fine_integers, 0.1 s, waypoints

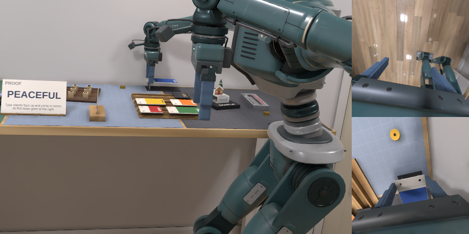R 378 -684 866, 0 0 -100, 14 -99 0, 75. L 276 366 1044, 0 0 -100, 0 -100 0, 110. Base. Camera 379 1194 1264, -6 -96 -29, -100 4 8
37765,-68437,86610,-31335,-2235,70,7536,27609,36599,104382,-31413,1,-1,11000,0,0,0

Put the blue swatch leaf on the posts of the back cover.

37730,-68424,85983,-31322,-2373,114,6755,27608,36599,104381,-31414,2,-1,11000,34,-54,8
